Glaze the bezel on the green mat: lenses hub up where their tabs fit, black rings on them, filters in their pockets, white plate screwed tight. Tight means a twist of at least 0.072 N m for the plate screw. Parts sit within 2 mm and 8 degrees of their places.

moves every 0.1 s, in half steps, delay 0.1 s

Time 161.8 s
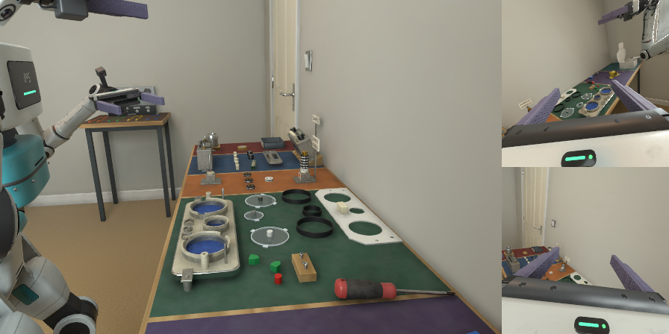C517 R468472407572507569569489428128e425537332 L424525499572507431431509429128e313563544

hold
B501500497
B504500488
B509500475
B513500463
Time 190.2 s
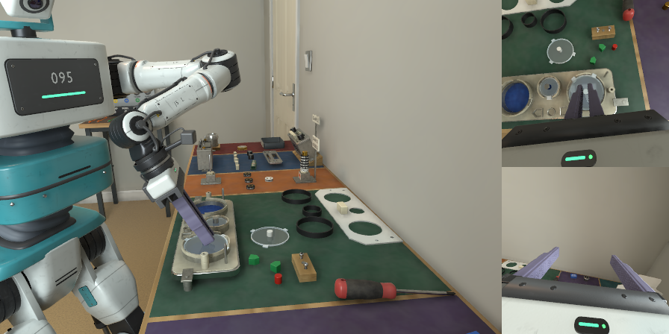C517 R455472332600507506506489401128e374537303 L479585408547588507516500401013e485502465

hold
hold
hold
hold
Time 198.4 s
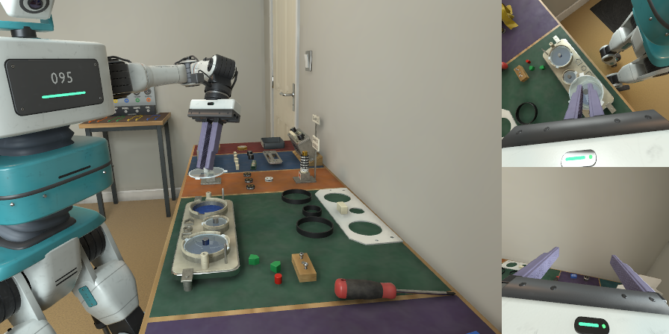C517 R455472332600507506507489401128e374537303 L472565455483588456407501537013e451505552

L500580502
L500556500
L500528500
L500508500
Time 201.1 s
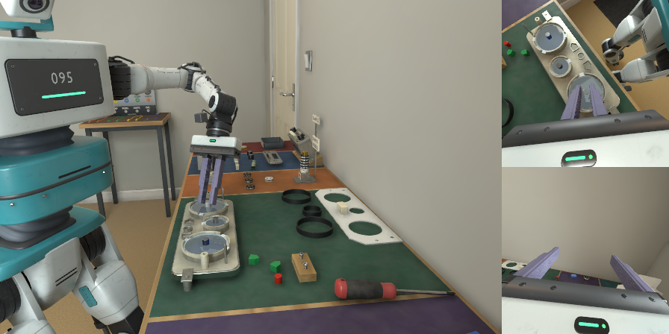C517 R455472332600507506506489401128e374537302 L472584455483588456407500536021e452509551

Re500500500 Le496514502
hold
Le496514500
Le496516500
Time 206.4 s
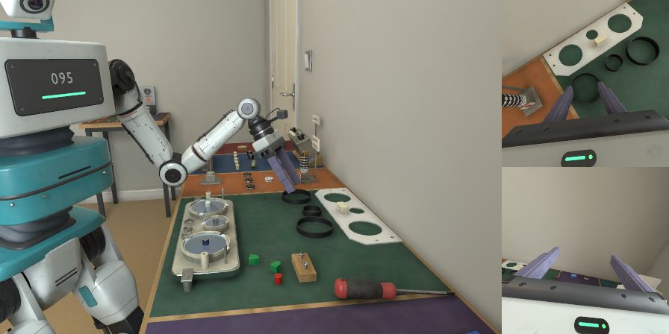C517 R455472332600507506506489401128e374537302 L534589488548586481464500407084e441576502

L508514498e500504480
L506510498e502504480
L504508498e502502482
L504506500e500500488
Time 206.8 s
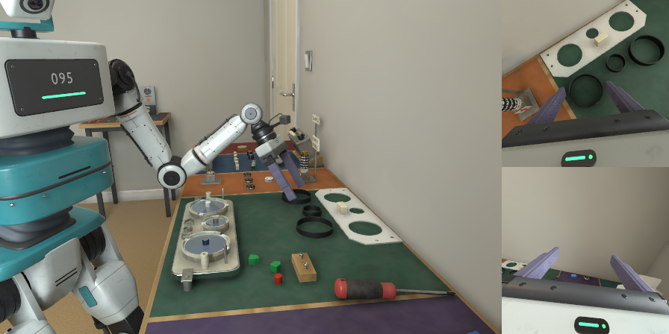C517 R455472332600507506506489401128e374537303 L535592488548586481464500407101e441576498

L504506498
hold
hold
hold
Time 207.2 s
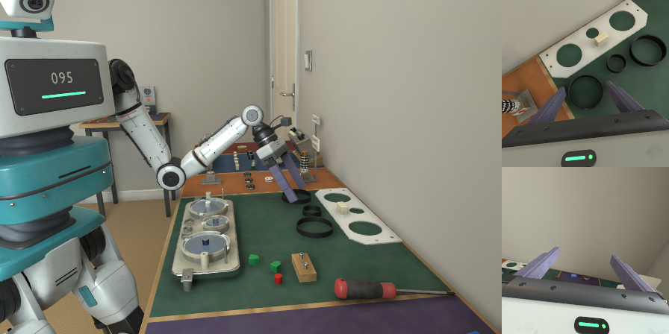C517 R455472332600507506507489401128e374537303 L536593487548586481464500407101e441576497

L500500500500500500484
hold
hold
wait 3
L500476500500502500495
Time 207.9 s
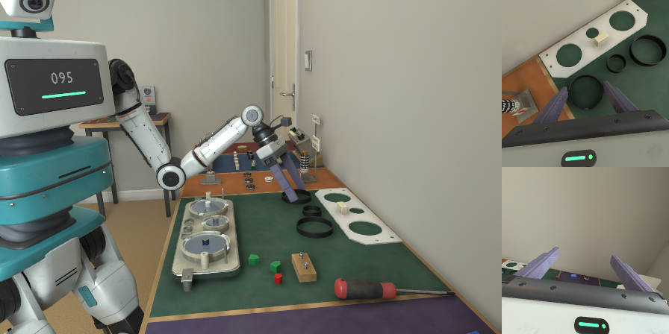C517 R455472332600507506507489401128e374537303 L536593487548586481464500407088e441576497

L498450500500504500500
L498426496500512500500
L498416492500522500500
L496434484500526502500
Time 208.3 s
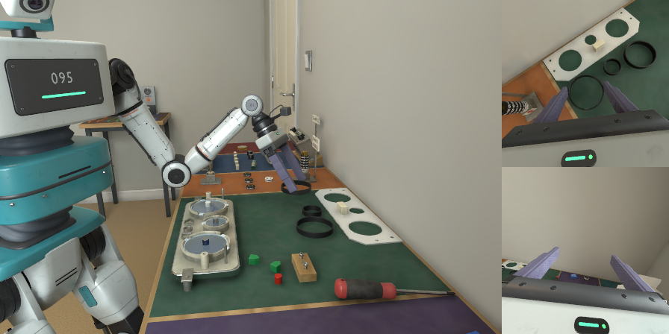C517 R455472332600507506506489401128e374537303 L536580487547585478458500409088e450572498

L489460470500526502500e528482509
L473482451500530500500e506496502
L455494437500536500500e490508498
L432502434500540500500e477510523
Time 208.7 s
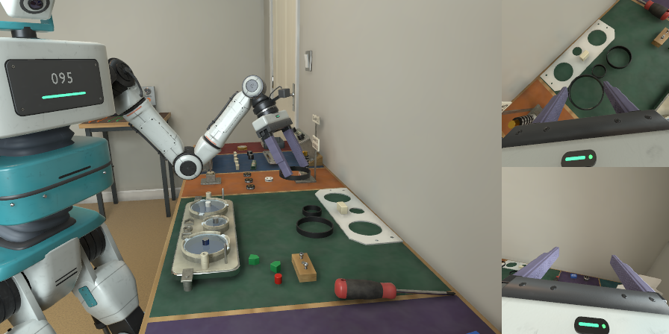C517 R455472332600507506506489401128e374537303 L531572479541586469439500421088e452570499

L417502440500544500500e469508549
L405500450498548502500e467504559
L401500456498548502500e467500557
L399500462498548502500e467494559
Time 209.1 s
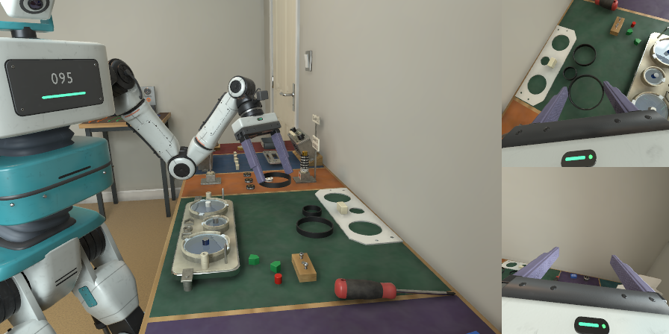C517 R455472332600507506507489401128e374537303 L513572466528586457416501446088e445571511

L397500466498548502500e468486571
L395500472498546502500e470474579
L395502474500546502500e472466581
L399506478500544502500e472458579
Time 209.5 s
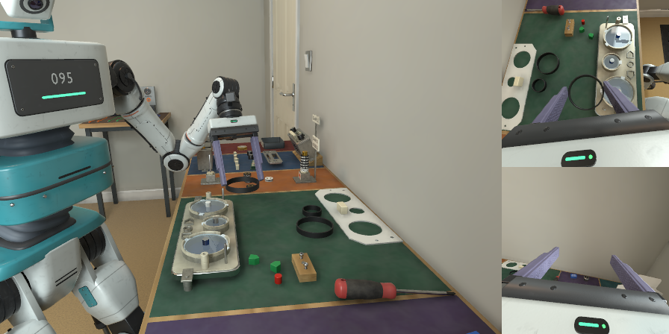C517 R455472332600507506507489401128e374537303 L490573459512586450402501478088e438566527

L408512482498536502500e470456575
L436524488498522502500e469466557
L468532493498512502500e471488527
L490522496e482500506
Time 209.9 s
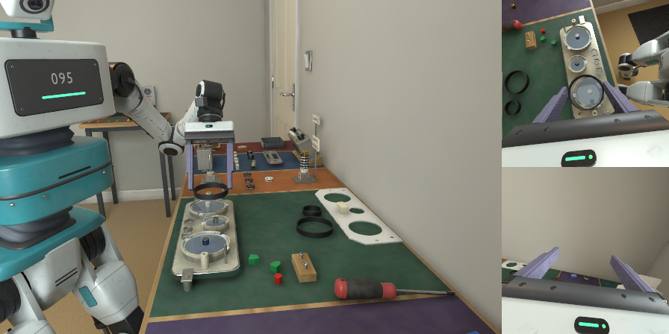C517 R455472332600507506507489401128e374537303 L473577455499586449400500501088e432559538

L498508500
hold
hold
L502512500
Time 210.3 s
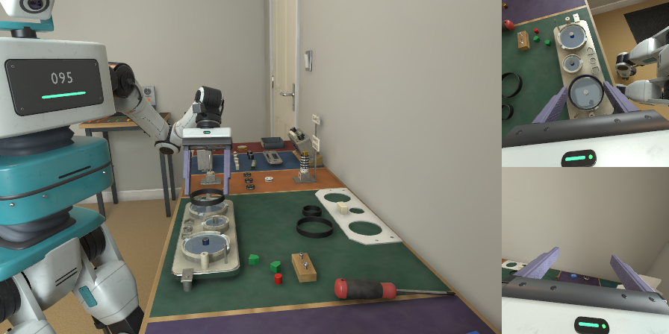C517 R455472332600507506507489401128e374537303 L472579455498586448400499502088e431560538

L502522498500500498500
L500522498
L500514500
L500508500
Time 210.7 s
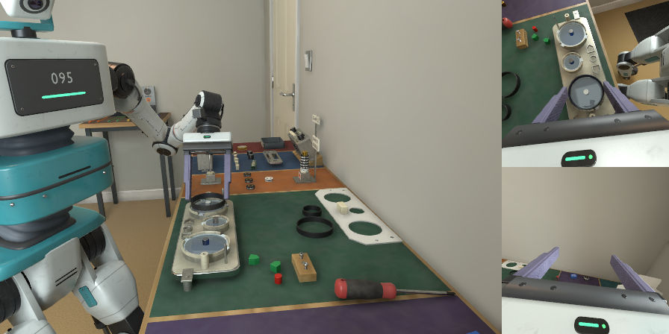C517 R455472332600507506507489401128e374537303 L472582455499586448400500502088e428560538

hold
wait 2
L500500500500500500510
L500500500500500500507
hold
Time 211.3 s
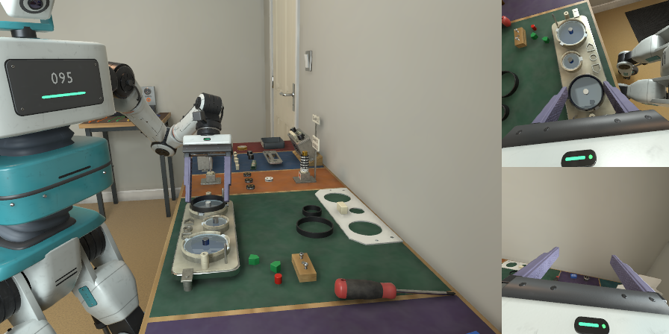C517 R455472332600507506506489401128e374537303 L472583455499586448400500502088e428561538

hold
hold
hold
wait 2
L502484500
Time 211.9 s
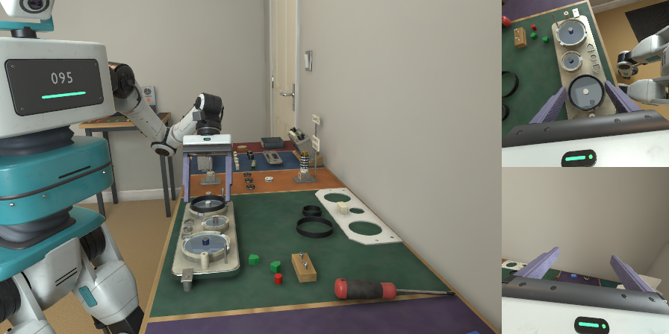C517 R455472332600507506506489401128e374537303 L472583455499586448400500502095e428561538

L508470502
L528472505500496500500
L552484507500492500500
L576494510500486500500
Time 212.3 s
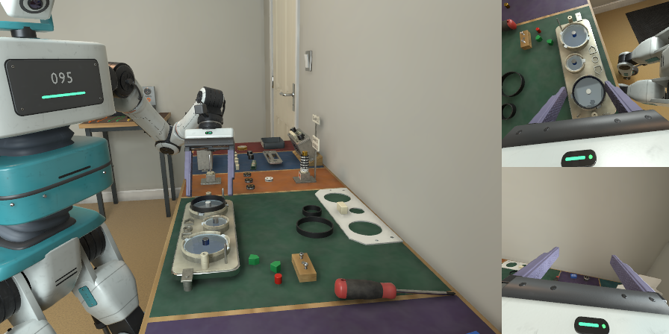C517 R455472332600507506506489401128e374537303 L477578456500586448400500500095e434559538

L594500514500478500500
L600504514500474500500
L600506516500474500500
L598508516500474500500
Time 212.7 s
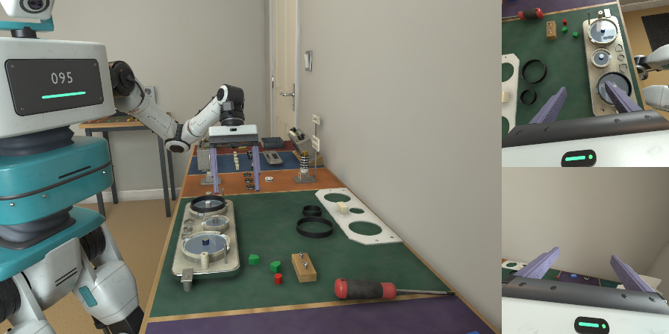C517 R455472332600507506506489401128e374537303 L497578459508586449401499484095e443557535

L598508514500474498500
L600508514502474498500
L600508516502474498500
L598506514500474498500
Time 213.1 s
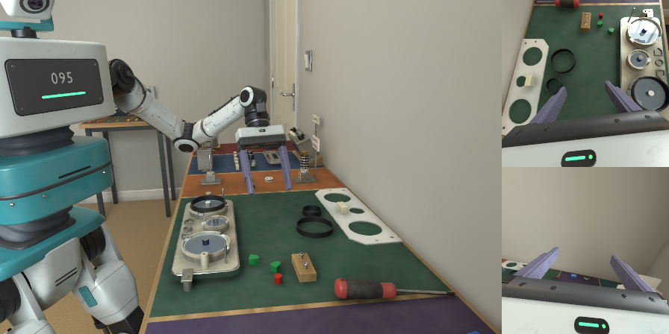C517 R455472332600507506506489401128e374537303 L519580462517586452406499465095e452555529

L590506514500476498500
L572506510500484498500
L550504507500492498500
L526502503
